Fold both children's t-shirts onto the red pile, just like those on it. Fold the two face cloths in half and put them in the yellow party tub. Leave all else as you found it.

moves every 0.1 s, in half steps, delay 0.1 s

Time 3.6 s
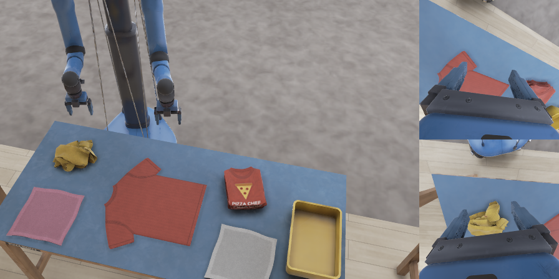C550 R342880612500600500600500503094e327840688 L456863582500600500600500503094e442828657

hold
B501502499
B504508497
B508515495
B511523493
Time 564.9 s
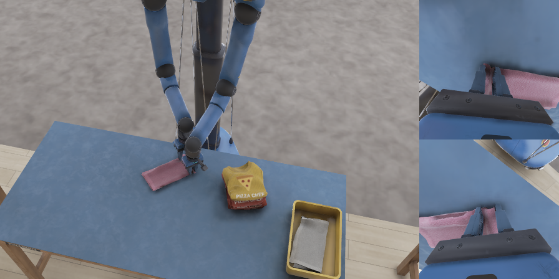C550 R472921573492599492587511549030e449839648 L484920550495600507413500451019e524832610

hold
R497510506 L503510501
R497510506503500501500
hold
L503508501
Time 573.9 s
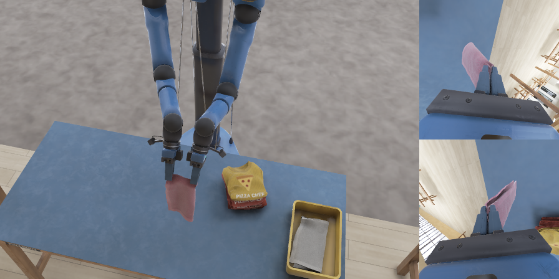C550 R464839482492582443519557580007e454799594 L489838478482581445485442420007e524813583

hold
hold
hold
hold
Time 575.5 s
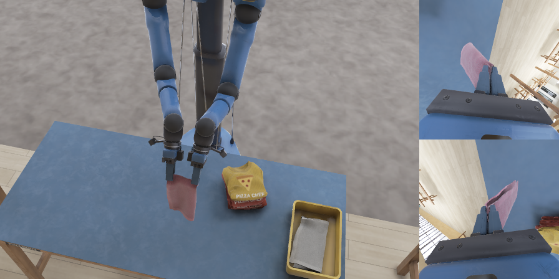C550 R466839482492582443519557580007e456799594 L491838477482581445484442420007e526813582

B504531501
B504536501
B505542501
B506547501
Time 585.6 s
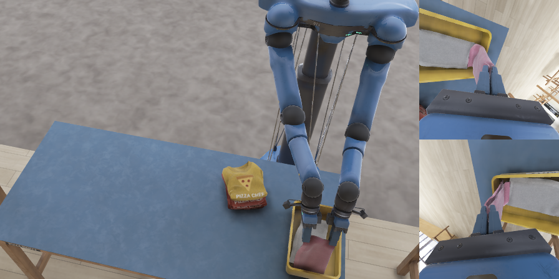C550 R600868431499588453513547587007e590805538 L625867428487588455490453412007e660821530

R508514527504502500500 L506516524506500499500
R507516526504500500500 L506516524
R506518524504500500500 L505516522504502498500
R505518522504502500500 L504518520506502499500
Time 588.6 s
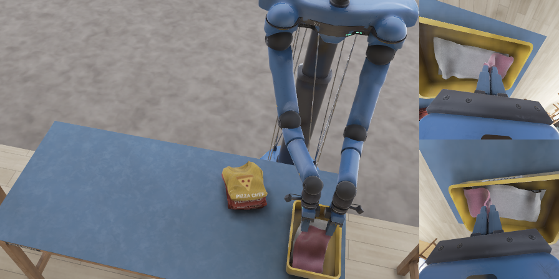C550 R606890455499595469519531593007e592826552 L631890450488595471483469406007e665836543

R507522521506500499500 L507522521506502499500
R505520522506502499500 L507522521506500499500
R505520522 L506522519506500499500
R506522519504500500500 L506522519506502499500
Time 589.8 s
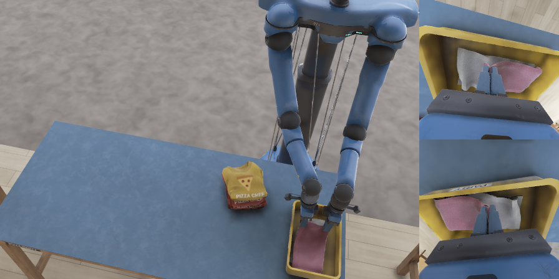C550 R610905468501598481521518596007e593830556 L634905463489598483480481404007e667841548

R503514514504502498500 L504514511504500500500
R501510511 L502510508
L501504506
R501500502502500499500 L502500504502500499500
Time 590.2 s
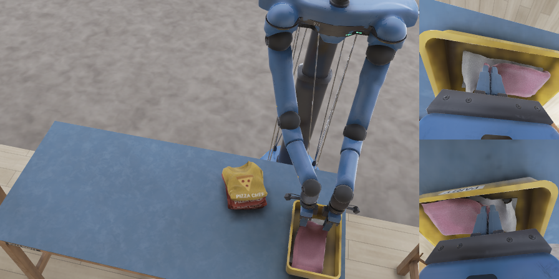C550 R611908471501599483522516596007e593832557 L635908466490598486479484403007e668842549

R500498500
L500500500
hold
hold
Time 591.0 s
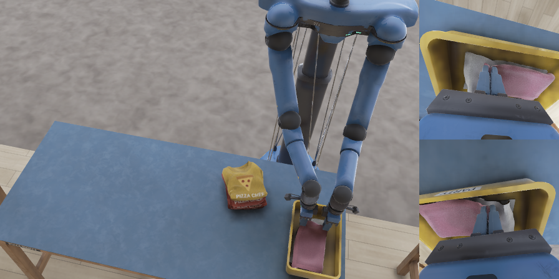C550 R611910472501599486521513597007e593830556 L635910467491599489479487403007e667841548

R502508508506500499500 L502508508507500496500
R500506509506500499500 L500508509505502497500
hold
L501502502502500499500
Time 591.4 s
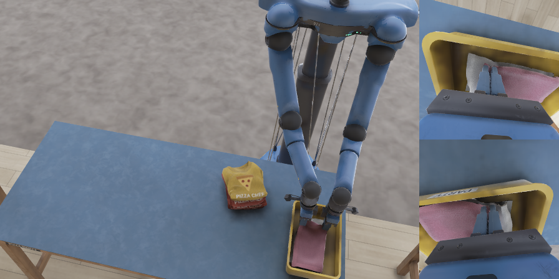C550 R611911474501599490521510597007e594829554 L636912468493599492478491403007e667840547

hold
L500498500
R501500502500500500540 L499498503500500500540
R502500508 L501498511
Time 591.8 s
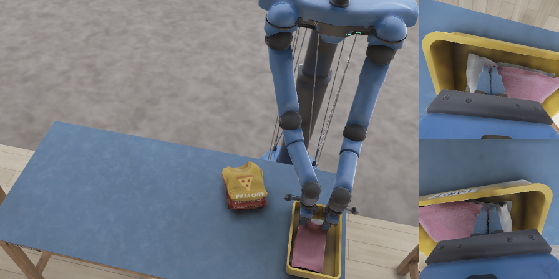C550 R611911474502599490521510597007e594829554 L636912468493599492479491403007e666840547

R504498516501500502500 L505498518
R504498520 L505498522500498500500
R504498520 L503496519
R503498514 L502498512
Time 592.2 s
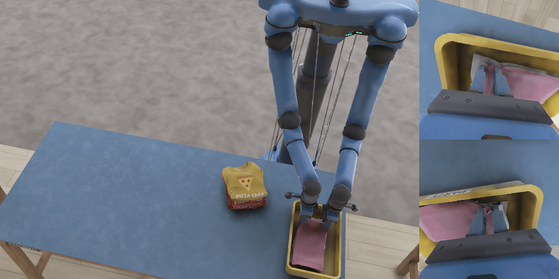C550 R612911477501599490521510597027e594832558 L636911472493599492480491403029e668843551

hold
hold
R501500497
hold
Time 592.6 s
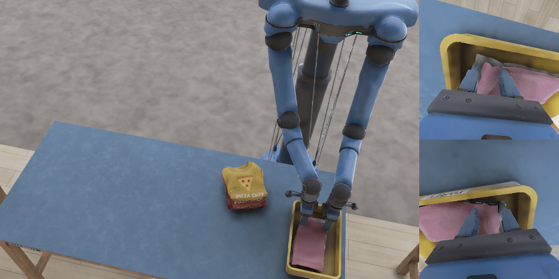C550 R612911478501600490521509597047e594834560 L637911473493599492479491403047e668844552

hold
R499486503 L500484500
R498470501497500499500 L500470500498500501500
R498456501 L503458501496500502500
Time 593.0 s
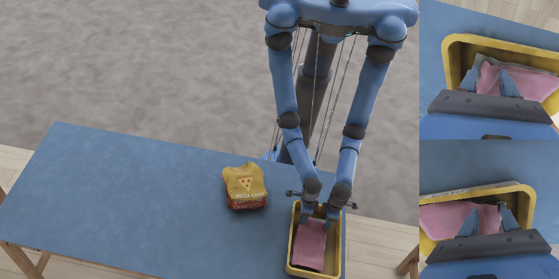C550 R612909478501599490521510597047e594834560 L637909473493599492479491403047e668844552

R499450503496502500500 L503450501496502500500
R499446503494502501500 L503444501494502501500
R499446503492500502500 L503446501492500502500
R497446504490500503500 L507448501490500503500
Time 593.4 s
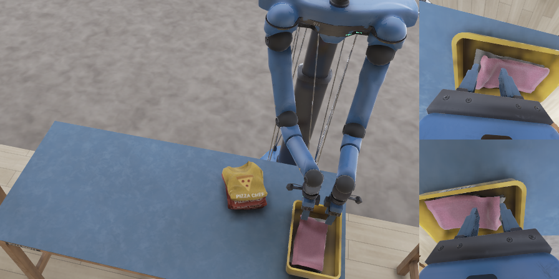C550 R612898478500599485522514597047e593838564 L637898473492599488479486403047e669845555

R497448506489500501500 L508446502488500502500
R495448507488500502500 L512446505488500502500
R494450510489500504500 L513448507488500502500
R494452510489500504500 L515452506490498503500
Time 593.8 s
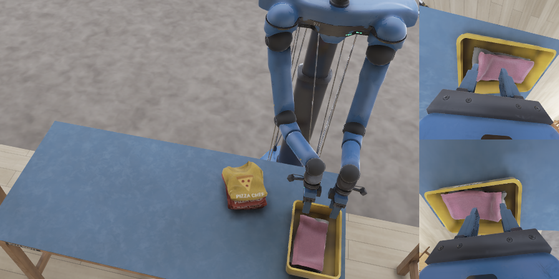C550 R611886480499597476521523595047e592842569 L639886474490597479479477405047e671848559

R492456511490500503500 L514458504490498503500
R493466508492500502500 L511466503492500502500
R496478505494500501500 L509478504494500501500
R499488503 L505488502
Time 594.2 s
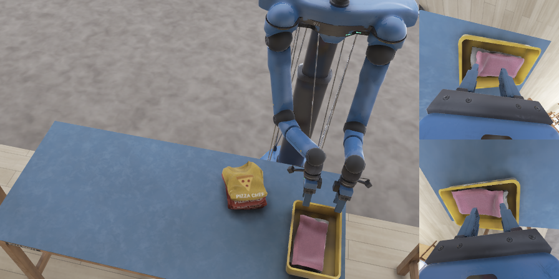C550 R609877482497595469521530593047e592845573 L642877475488595472480470407047e673850562

hold
hold
hold
hold
R503508494503504496492 L490508494503504501492
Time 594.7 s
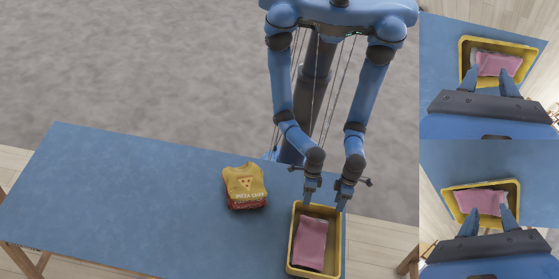C550 R609876482497595469521531593047e592845574 L643876475488595471481469407047e673850562

R509518488506506494500 L480518488507508501500
R511528483508508493500 L473530483510510501500
R513536482510510492500 L469536481513512502500
R513540482509512491492 L472538481513512502492
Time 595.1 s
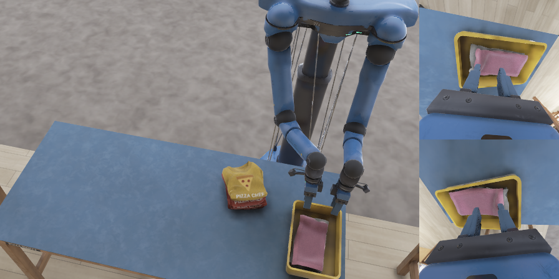C550 R611881479499596474527526593039e592843571 L638881472486596478475475407039e671848559

R510540485509510491500 L476540486513514502500
R507540492509508491492 L486542492513512502492
R504542498509508491500 L494542497512510500500
R502544499508506493492 L497542499509506500492
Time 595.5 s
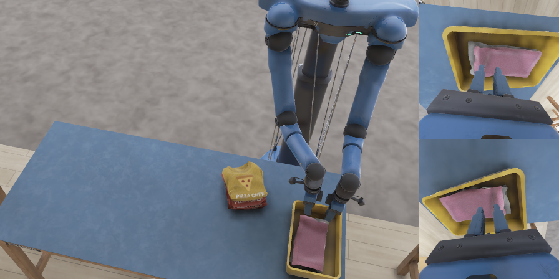C550 R613891476504598481535517592023e592839566 L634891469483598489466484407023e669843551

R500544500507502496500 L500544500506502499500
R500544500506500499494 L501546502505500497494
R500542500505498497500 L500540500505500497500
R501532502504498498500 L500530500504500498500
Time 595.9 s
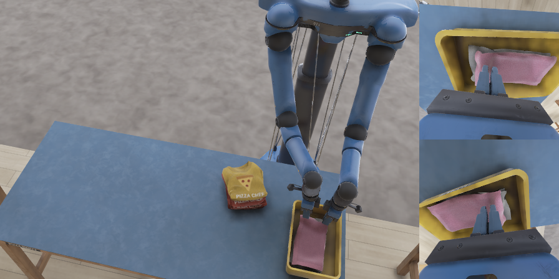C550 R614901476507599486537510592008e592837563 L633901469484599495464490407008e668841548

R498520501502500499500 L501522502502500499500
R500510500 L499512503
hold
R501500502500500500503 L500498500500500500503
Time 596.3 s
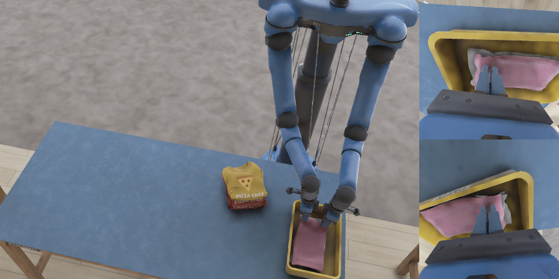C550 R613905476508599488537509593008e592835561 L633905469485599496464491407008e668840547

R499500503500500500503 L500498500500500500503
R499500503500500500503 L500500500500500500503
R500498500500500500503 L500500500500500500503
R500498500500500500497 L500498500500500500497
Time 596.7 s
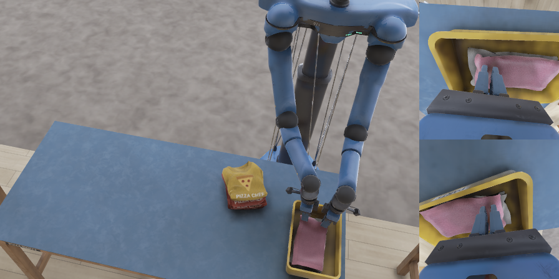C550 R613905477508599488537509593011e592836561 L633905469485599497464491407011e668840547

hold
hold
hold
hold
R501504497 L501504497
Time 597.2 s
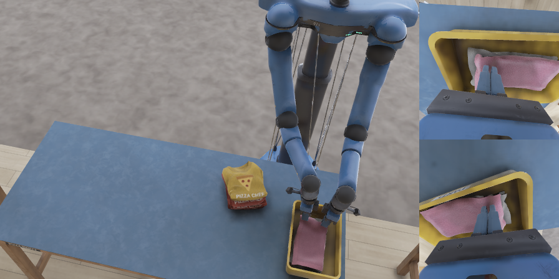C550 R613905477508599488537509593006e592835561 L633905469485599497464491407006e667840546

R499506494 L499508494
R498510492503500501500 L498510492502500499500
R498512492 L498512492
R499512494 L499514494502500499500
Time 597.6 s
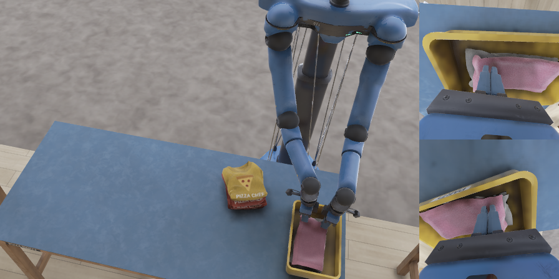C550 R613907475507599489537508593006e592833559 L633907468485599497464492407006e667838545

R499514498502500499500 L501514497
R500514500 L500514500
R501514502 L499514503
R502514504 L500514504
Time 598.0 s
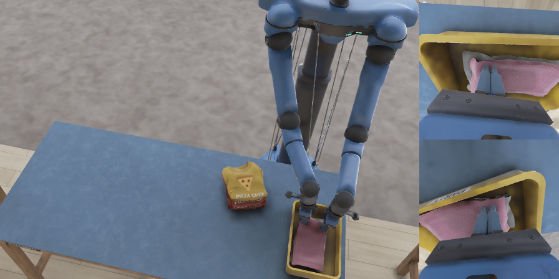C550 R613911475508599490537507593006e593831556 L633911467486599498464493407006e666836542

R502514504 L502514504
R502514504 L502514504
R500512504 L500512504
R500508504 L500510504
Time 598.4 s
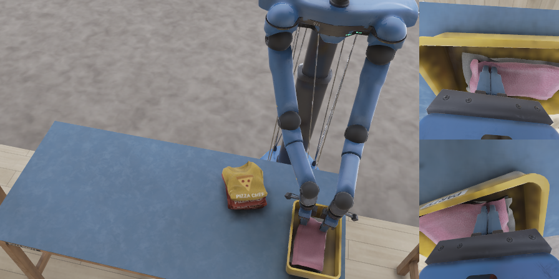C550 R613914475508599490537507593006e593830556 L633914468486599498464493407006e666836542

R500506504 L500506504
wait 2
L501500502
hold
R501498502 L501498502
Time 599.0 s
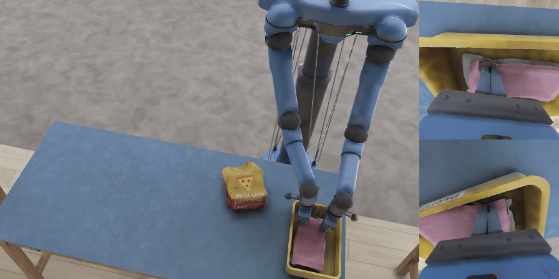C550 R613915476508599490537507593006e593830556 L633915468486599498464493407006e666837543

R501486502 L501486502
R502470504498498501500 L502472504501500502500
R500458504496498502500 L502458504499500503500
R501450506496500500500 L500448504496500502500
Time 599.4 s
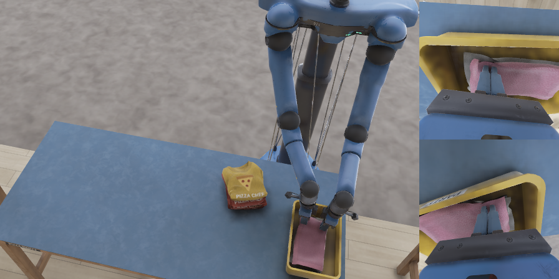C550 R614912476508599489536507593006e593833558 L633912469485599498464493407006e667838544

R501446506494500501500 L500446504494500501500
R500446504493500504500 L500446504492500502500
R501448502493500504500 L500450504493500504500
R501454502492500502500 L501454502493500504500
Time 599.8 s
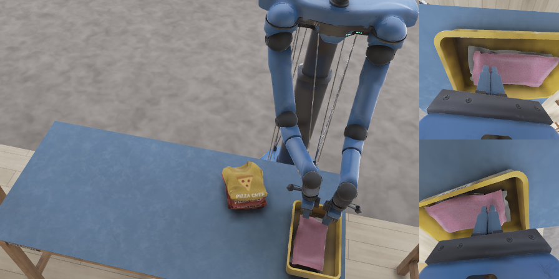C550 R614900477506599485536512592006e592838564 L634900470484598494464488407006e669842549

R501466502495502503500 L503464501495500503500
R501476502496502502500 L500474500496500502500
hold
hold
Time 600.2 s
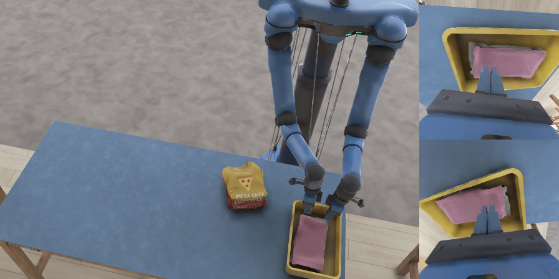C550 R614892478504598480537517591006e592840567 L634892470481598489465483408006e670844552

R500500500 L500500500
L500498500
R499496503498498501540 L501496502500498500540
R498482508495496503540 L508482507495494498540
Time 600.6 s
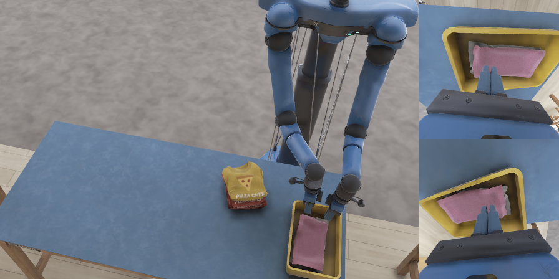C550 R614891477504598480536517591006e592840567 L634892470481598489465483408006e670844551

R497468515492494507540 L517468511488492500540
R495456523487490509540 L524454519484488500540
R494448531485488510540 L531446524481484499540
R494448535484488513540 L533448527478484498540
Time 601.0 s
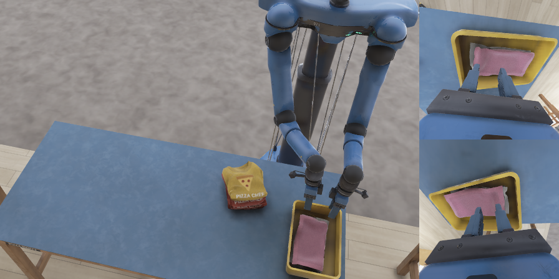C550 R613884481500596472530527592037e592844572 L638884473483596478472474407046e672847557

R496452534484488513540 L534454529478484498540
R495460537482492510536 L534460534481488499530
R494466540481496508500 L535464535480494502500
R494468544482498505500 L537468539481498503500
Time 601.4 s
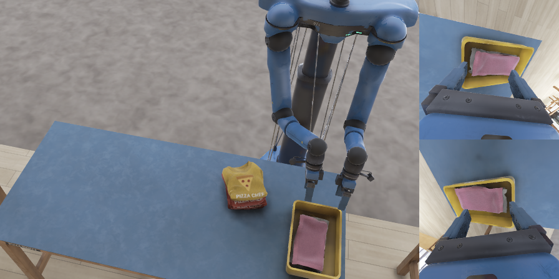C550 R612874490495591459520541589093e592849582 L646873480487591462482460410094e675853569

R496470548481500503500 L537470543481500503500
R498472551480502504500 L538472545480498502500
R499476553481502506500 L539476550480498502500
R498480551482500505500 L539480550481500503500
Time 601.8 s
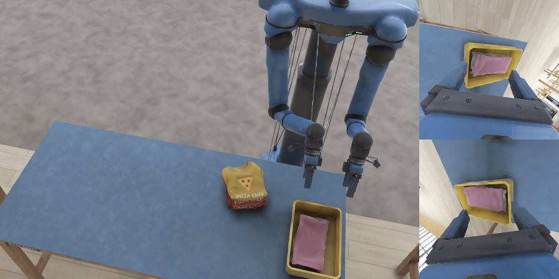C550 R611867500492584446519554582094e589854596 L654867489485584448484446417094e681857584

R497486549484500504500 L535484547484500504500
R499490539488500502500 L526490536488500502500
R498494526492500502500 L518494524491500500500
R500498512 L508498511496500500500
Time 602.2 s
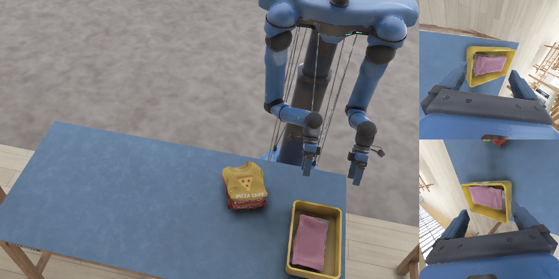C550 R611864510490577437517564575094e585857608 L661864499483577439485437424094e686858601

hold
hold
L500500500
hold
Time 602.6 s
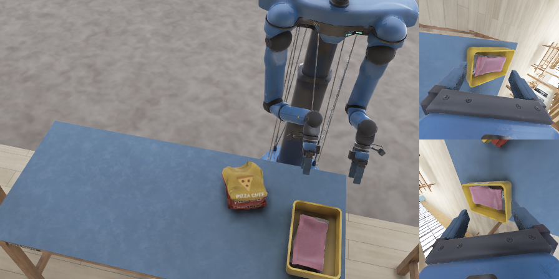C550 R610864511490577437517564575094e584858610 L662864500483577438485436425094e686858604

hold
hold
hold
hold
hold
